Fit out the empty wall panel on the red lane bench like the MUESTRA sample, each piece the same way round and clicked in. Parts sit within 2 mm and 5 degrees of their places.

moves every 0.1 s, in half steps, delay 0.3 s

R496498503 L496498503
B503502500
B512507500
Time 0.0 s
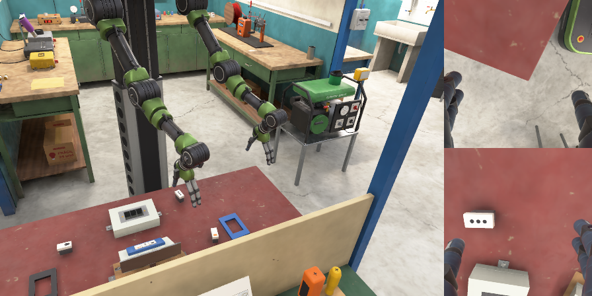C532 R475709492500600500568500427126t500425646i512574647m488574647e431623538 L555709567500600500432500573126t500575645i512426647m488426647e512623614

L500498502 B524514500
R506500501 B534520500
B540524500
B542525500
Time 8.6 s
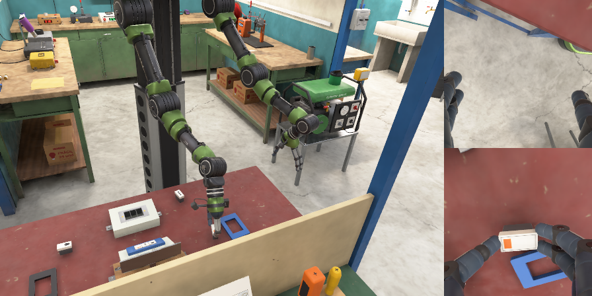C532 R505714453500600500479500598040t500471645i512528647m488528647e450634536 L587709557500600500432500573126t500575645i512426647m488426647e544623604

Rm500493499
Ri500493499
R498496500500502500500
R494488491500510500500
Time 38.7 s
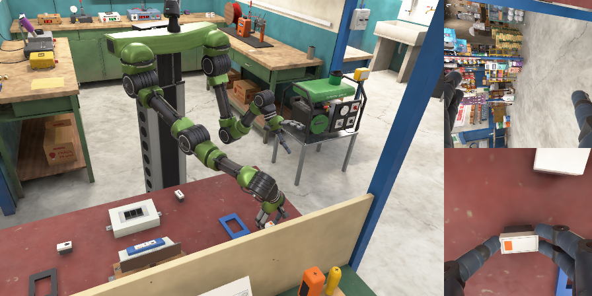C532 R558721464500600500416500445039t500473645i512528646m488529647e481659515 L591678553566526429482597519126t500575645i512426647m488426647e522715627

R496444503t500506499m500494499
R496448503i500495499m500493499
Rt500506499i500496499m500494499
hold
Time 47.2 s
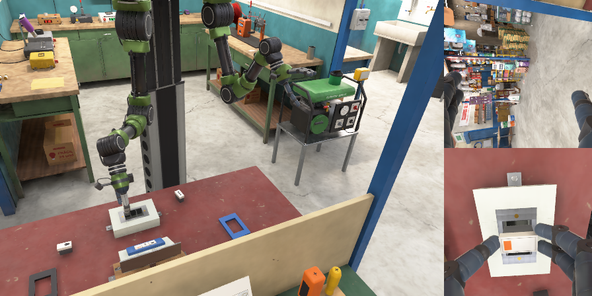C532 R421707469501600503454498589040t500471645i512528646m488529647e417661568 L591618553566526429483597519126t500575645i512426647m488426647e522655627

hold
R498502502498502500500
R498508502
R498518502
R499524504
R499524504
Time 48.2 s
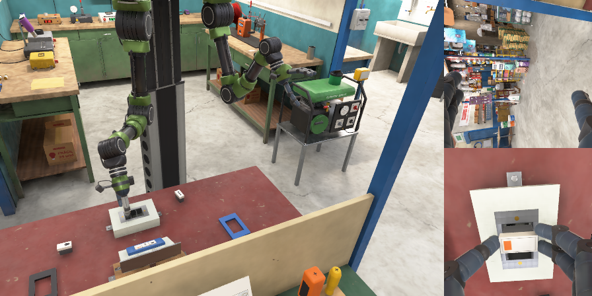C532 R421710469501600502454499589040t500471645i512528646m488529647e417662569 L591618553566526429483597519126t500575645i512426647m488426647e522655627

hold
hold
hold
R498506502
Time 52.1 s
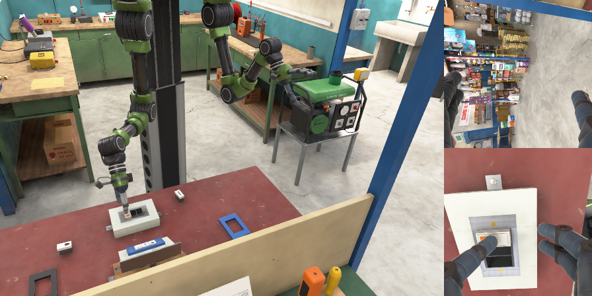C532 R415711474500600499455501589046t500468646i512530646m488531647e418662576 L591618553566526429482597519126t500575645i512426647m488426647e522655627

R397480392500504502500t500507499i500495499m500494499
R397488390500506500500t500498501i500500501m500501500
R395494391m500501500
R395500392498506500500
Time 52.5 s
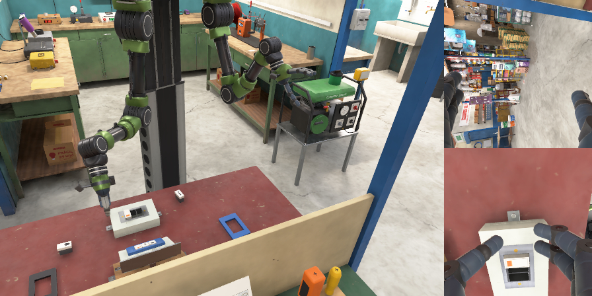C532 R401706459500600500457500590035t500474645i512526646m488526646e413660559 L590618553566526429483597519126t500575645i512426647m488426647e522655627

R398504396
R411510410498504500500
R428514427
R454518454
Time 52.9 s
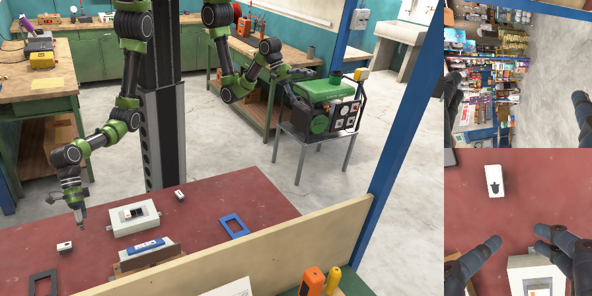C532 R385706442501600500459500591038t500472646i512527647m488526646e405653540 L590618553566526429483597519126t500575645i512426647m488426647e522655627

R477518476498502502500
R491514494
hold
hold
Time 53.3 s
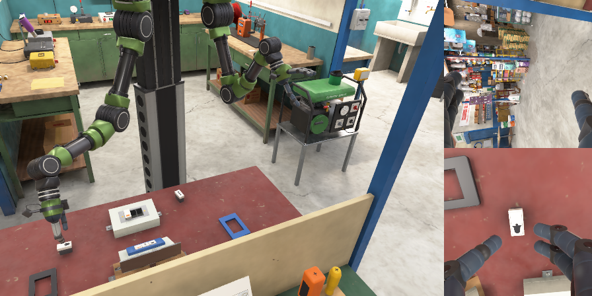C532 R376709432501600500460500592038t500472646i512527647m488527646e399647529 L590618553566526429483597519126t500575645i512426647m488426647e522655627

hold
hold
R503518504
R505538503t500501500i500499500
R505552503t500505499i500496499m500497500
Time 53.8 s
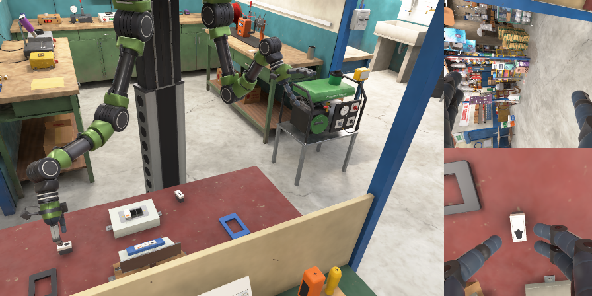C532 R376710432500600500461500592038t500472646i512527647m488527646e399646529 L590618553566526429483597519126t500575645i512426647m488426647e522655627

R503552504t500502500i500498500m500498500
R501544504t500506498i500495498m500496499
R501532504t500500501i500500501m500499500
Ri500501500
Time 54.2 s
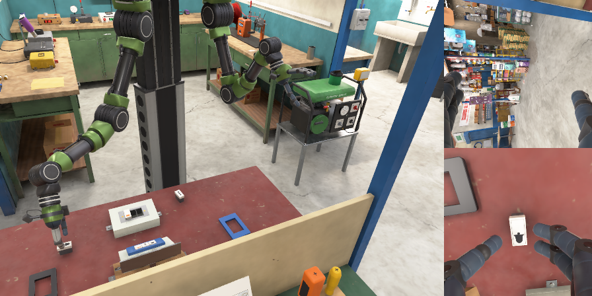C532 R376717432500600500461500592033t500475645i512525646m488525646e399646528 L590618553566526429483597519126t500575645i512426647m488426647e522655627

R500508502t500498501m500501501
hold
Rt500505499i500496500m500497500
Rt500506500m500495500
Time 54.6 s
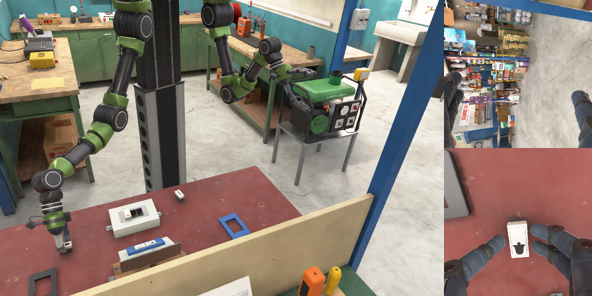C532 R376721432500600500461500592032t500475646i512524646m488524646e399645528 L590618553566526429483597519126t500575645i512426647m488426647e522655627

Ri500495500m500495500
Rt500504500i500495500m500495500
Rt500501500i500499500m500499500
Rt500507498i500495499m500495499
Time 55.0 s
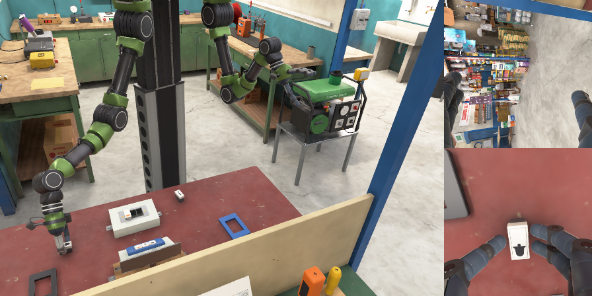C532 R376721432500600500461500592025t500479645i512521646m488521647e399645527 L590618553566526429483597519126t500575645i512426647m488426647e522655627

Rt500514495i500491497m500490497
Rt500517493i500487495m500487495
R499496504t500513494i500489496m500489496
R499488504t500512495
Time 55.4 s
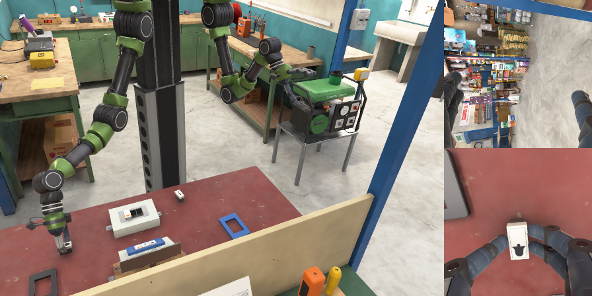C532 R376721432500600500461500592019t500482645i512519646m488519647e399645527 L590618553566526429483597519126t500575645i512426647m488426647e522655627

R499476504t500511496i500490497
R500456502
R500444502
R500450502
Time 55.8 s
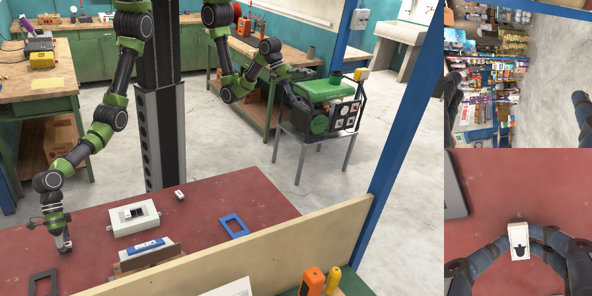C532 R376720432500600500461500592017t500484644i512518646m488518646e399646528 L590618553566526429483597519126t500575645i512426647m488426647e522655627

hold
hold
Rt500510497m500490497
hold
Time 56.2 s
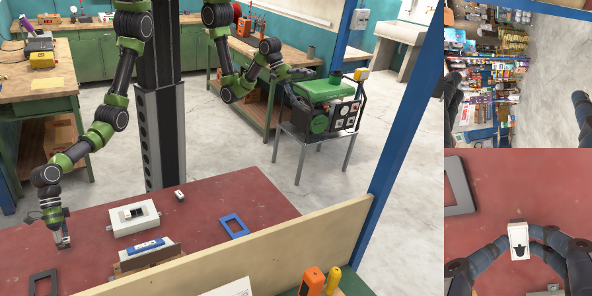C532 R376714432500600500461500592017t500484645i512518646m488518646e400647529 L590618553566526429483597519126t500575645i512426647m488426647e522655627

hold
R504490497494496499500i500492497m500491497
R508484490488490500500t500509497m500492498
R518476488478482502500i500493498
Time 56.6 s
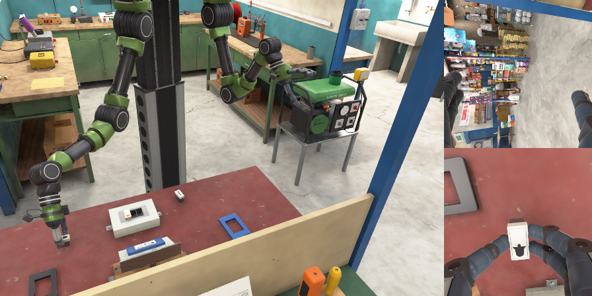C532 R376713432500600500461500592018t500483645i512518646m488518646e400647529 L590618553566526429483597519126t500575645i512426647m488426647e522655627

R529472490473476505500t500508497m500493498
R542472498467474507500i500494498
R553472508465472509500
R561476520465472509500t500507498
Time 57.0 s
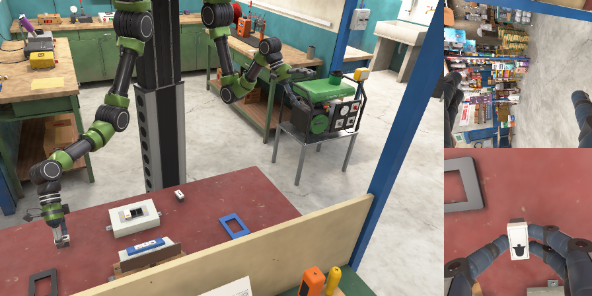C532 R378710430499600491454507589018t500483645i512518646m488518647e401648532 L590618553566526429483597519126t500575645i512426647m488426647e522655627

R569478531465472511500
R576482542465472511500m500494498
R581484549466472513500
R580488553470474512500t500507498i500495499
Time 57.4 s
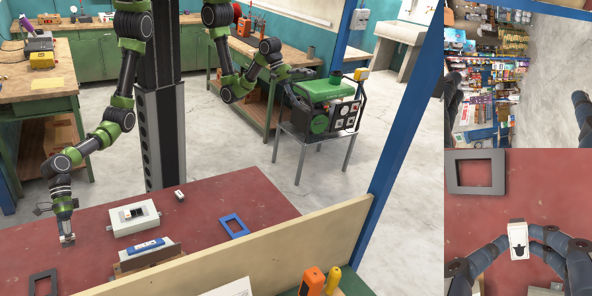C532 R387707431497596473441520578018t500483645i512518646m488518647e406654542 L590618553566526429483597519126t500575645i512426647m488426647e522655627

R572490553472474514500t500506498
R551494539482460522500
R529496525492438532500
R512498510501414545500m500495498
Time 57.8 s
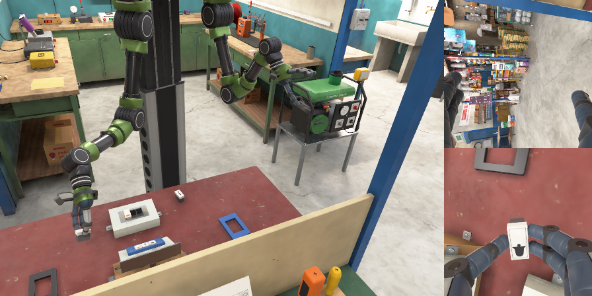C532 R398705437495591458430527566018t500483645i512518646m488518647e412660557 L590618553566526429483597519126t500575645i512426647m488426647e522655627

R503500504505396556500t500505498
R500500502506384562500i500495498
R498498502509378566500
R500496502509376566500t500507498m500494498
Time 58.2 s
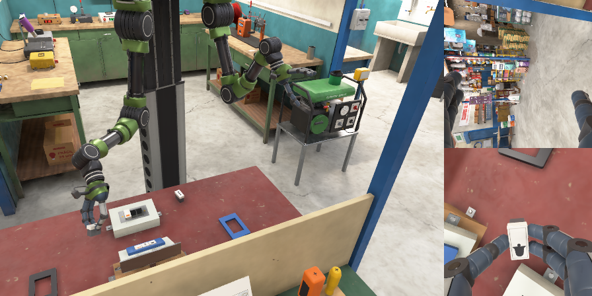C532 R403704441494588452409515538018t500483645i512518647m488518647e412659557 L591618553566526429483597519126t500575645i512426647m488426647e522655627

R500494502509376566500t500509497i500494498m500493498
R501494504509376567500i500493498
R501496504509376567500t500509497m500492498
R501496504509376567500
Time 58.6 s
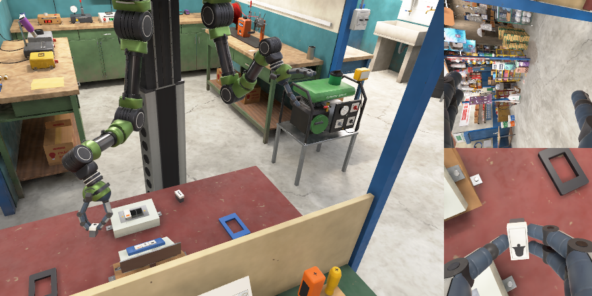C532 R403705441494587451405480476018t500483645i512518646m488518646e410656546 L590618553566526429483597519126t500575645i512426647m488426647e522655627

R501498504509376567500
R500496502509376567500
R503496504510376569500t500508497i500494498m500493497
R503496504510376569500t500507498
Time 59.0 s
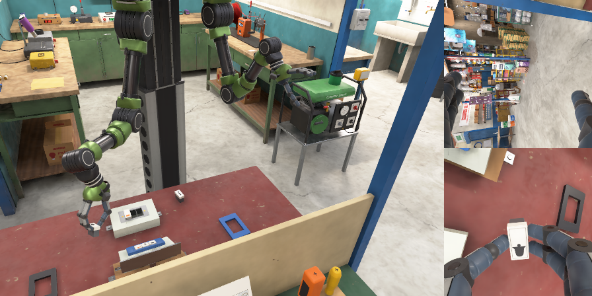C532 R403705441495587451452455425018t500483645i512518646m488518647e412654539 L590618553566526429483597519126t500575645i512426647m488426647e522655627

R501496504508376570500m500494498
R501498504508376570500
R501498504508376570500t500508497
R501498504508376570500
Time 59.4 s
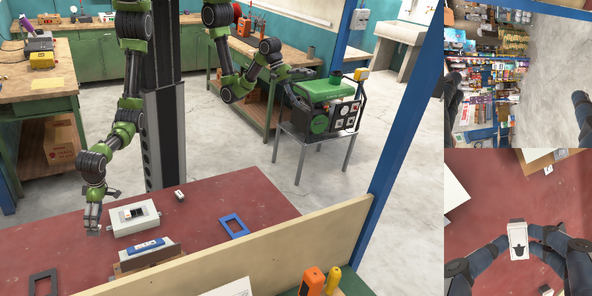C532 R403704440496587452534456417018t500483645i512518646m488518646e416654539 L590618553566526429483597519126t500575645i512426647m488426647e522655627

R499496504505378568500
R499496504505388564500
R504498507505402556500i500493498m500493498
R522496520510426539500
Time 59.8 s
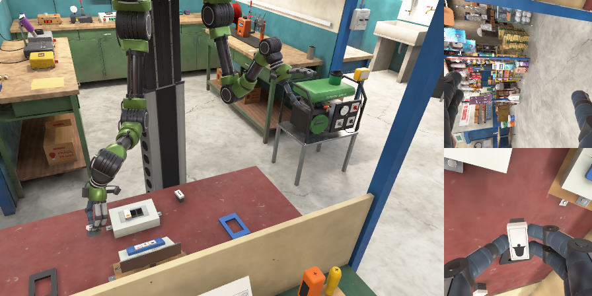C532 R403704440496588452589482458018t500483645i512518646m488518647e419657546 L590618553566526429483597519126t500575645i512426647m488426647e522655627

R542496536517448523500
R564496555525464511500
R577498568530470508500
R583498577534472506500
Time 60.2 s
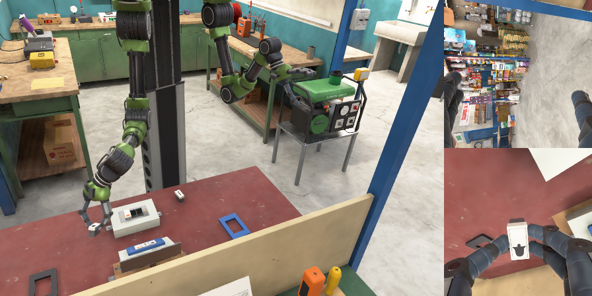C532 R404704442496589454600505499018t500483645i512518646m488518647e419659554 L590618553566526429483597519126t500575645i512426647m488426647e522655627

R584500581537472503500
R578502582537472501500
R572504584538472498500
R564508583538470496500
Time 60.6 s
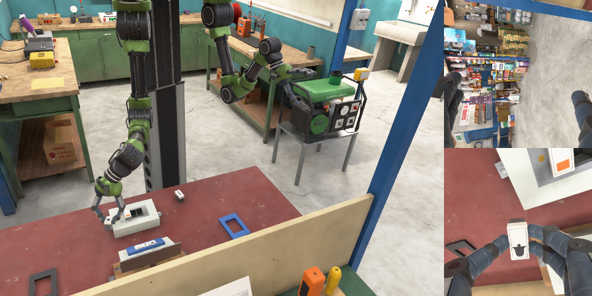C532 R417704453498595470598508519018t500483645i512518646m488518647e421660559 L591618553566526429483597519126t500575645i512426647m488426647e522655627

R554508579536470497500
R540508567532474496500
R529508555526480497500
R515512536518486496500
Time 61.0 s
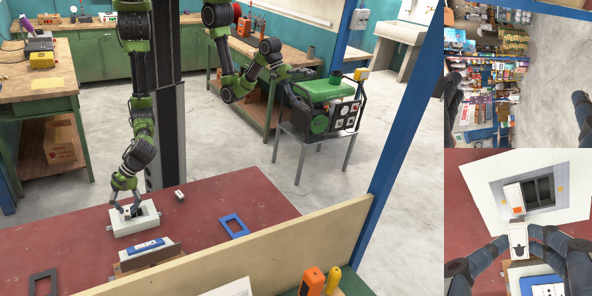C532 R428706466502599490594502535018t500483645i512518646m488518647e422660562 L591618553566526429483597519126t500575645i512426647m488426647e522655627

R508516521
R502514510
hold
hold
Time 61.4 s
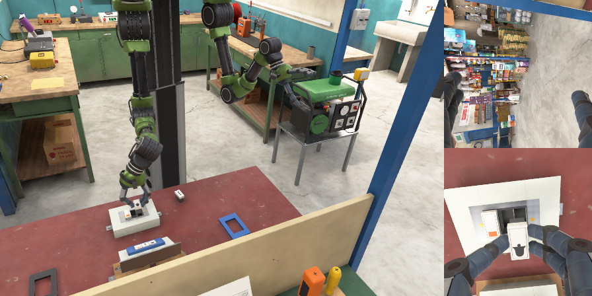C532 R432707473504600501590496543018t500483645i512518646m488518647e422661563 L591618553566526429483597519126t500575645i512426647m488426647e522655627

hold
hold
R499502504500502500500
R499508506
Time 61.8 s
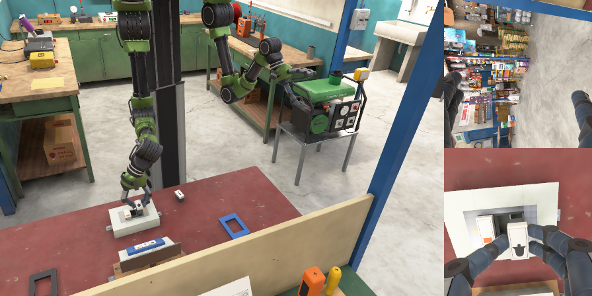C532 R432709474504600502590496544018t500483645i512518646m488518647e422661563 L591618553566526429483597519126t500575645i512426647m488426647e522655627

R499512506
R499514504
R498512502
R498512502
R498512502
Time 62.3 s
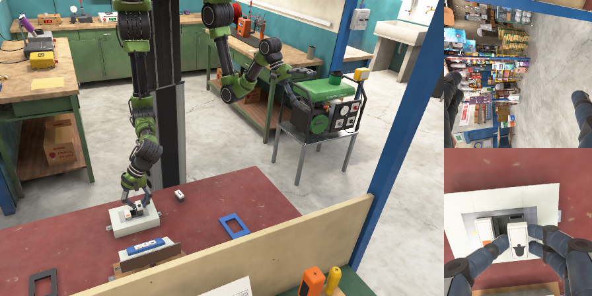C532 R432711474504600502590496543018t500483645i512518646m488518647e422661564 L591618553566526429483597519126t500575645i512426647m488426647e522655627

R498512502
R498508502498500500500
hold
hold
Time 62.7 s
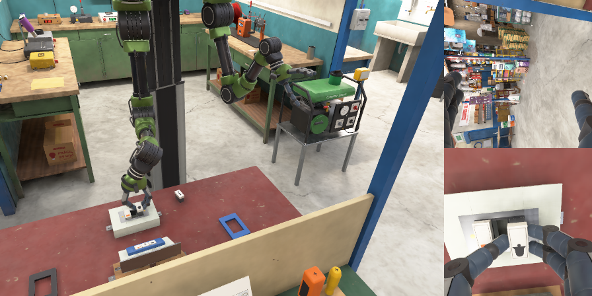C532 R432713474504600502590496543018t500483645i512518646m488518647e422661564 L591618553566526429483597519126t500575645i512426647m488426647e522655627

hold
R500504502
R500510502
R500514502
R500512502t500505498i500495498m500494498
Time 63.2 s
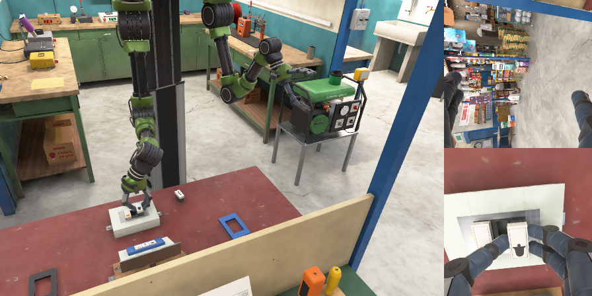C532 R432713474504600501590496543018t500483645i512518646m488518647e422661564 L591618553566526429483597519126t500575645i512426647m488426647e522655627

Rt500502499i500498499m500498499
R498502500t500499500i500501500m500501500
Rt500498500i500502500m500503500
Rt500497500i500504500m500504500
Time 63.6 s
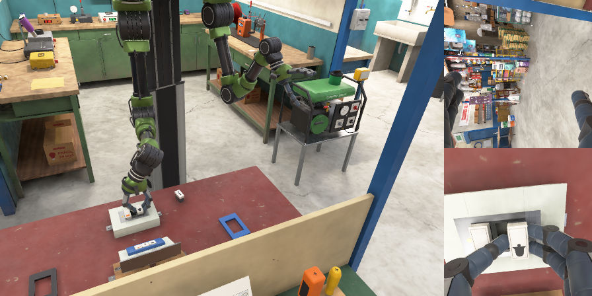C532 R432715474504600502590496543018t500482645i512518646m488518647e422661564 L591618553566526429483597519126t500575645i512426647m488426647e522655627

Rt500496500i500504500m500504500
Rt500496500
Rt500497500
R500498502
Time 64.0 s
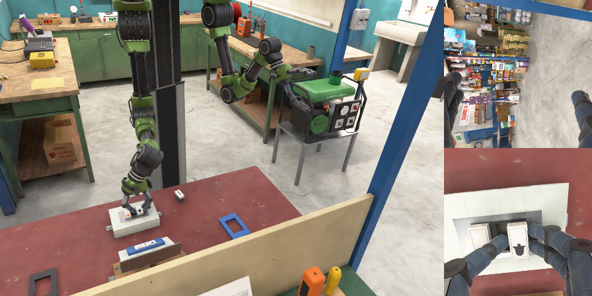C532 R432716474504600501590496543026t500479645i512522646m488522647e422661564 L591618553566526429483597519126t500575645i512426647m488426647e522655627

R500488502t500499500
R503478504
R514472509499500504500
R525476515497500507500
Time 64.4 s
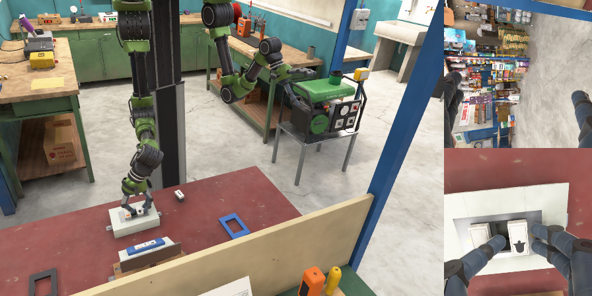C532 R432715474504600501590496543030t500476645i512523646m488523647e422661564 L591618553566526429483597519126t500575645i512426647m488426647e522655627

R532486518497500507500
R532496516
R523508512498500502500
R514520507
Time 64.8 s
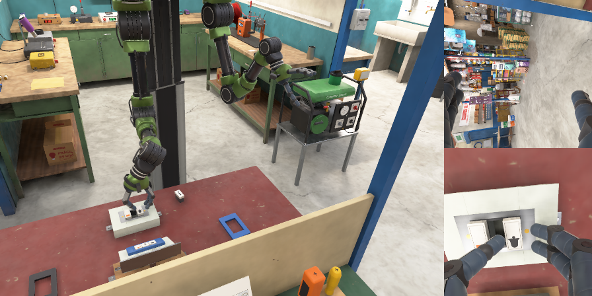C532 R435712476501600500590499543030t500476645i512523646m488523647e422661565 L591618553566526429483597519126t500575645i512426647m488426647e522655627

R505528505
R501532504
R501530504t500499501
hold
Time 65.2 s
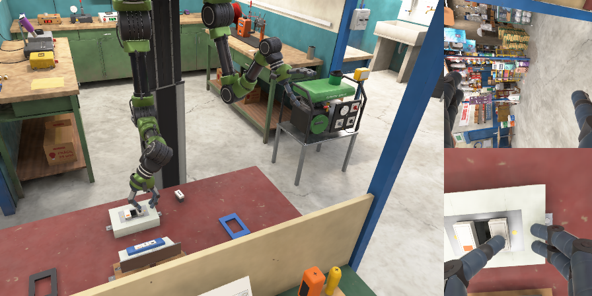C532 R437713477500600499590501543030t500476645i512523646m488523647e422661565 L591618553566526429483597519126t500575645i512426647m488426647e522655627

Rt500498502
hold
hold
Rt500498503
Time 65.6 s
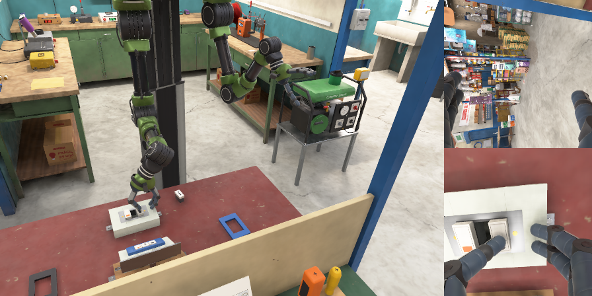C532 R437714477498600498590503543030t500476644i512523646m488523647e423661565 L591618554566526429482597519126t500575645i512426647m488426647e522655627

R499522504t500497503
R499506504
R501486506t500493503i500504500m500504500
R516468519505496495500t500493503
R532454536503494495500t500493502
